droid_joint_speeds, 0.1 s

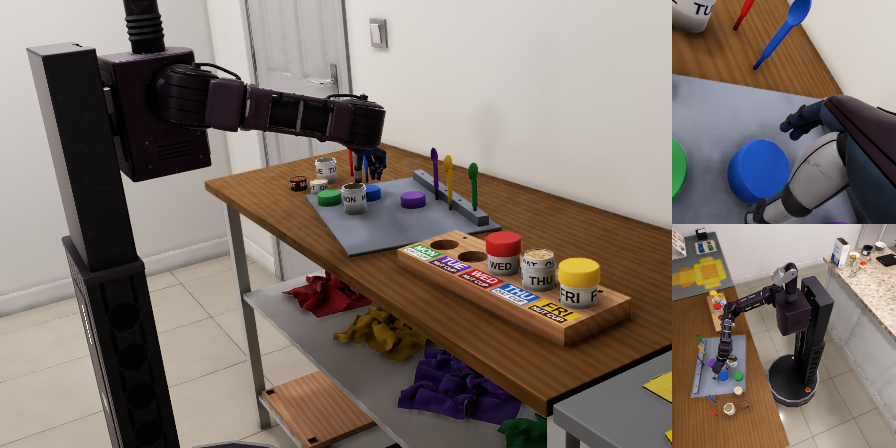R joints 73 15 -92 87 -134 57 -129, 539 86 52, 0 0 -100, 85 53 0, 74, tips 13 -4 104, 20 83 105, 6 83 105, -8 34 55, -18 33 50. Torso joints 699. Base. Camera -275 -1372 549, 42 84 -34, 88 -47 -9

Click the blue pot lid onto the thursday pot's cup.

[-0.14, -0.04, -0.07, -0.10, -0.16, -0.12, 0.05, 0.22, 0.000, 0.000, 0.000, 0.000, 0.000, 0.000, 0.000, 0.000, 0.000, 0.000, 0.000, 0.000, 0.000, 0.000, 0.000, 0.000, 0.000, 0.000, 0.00]
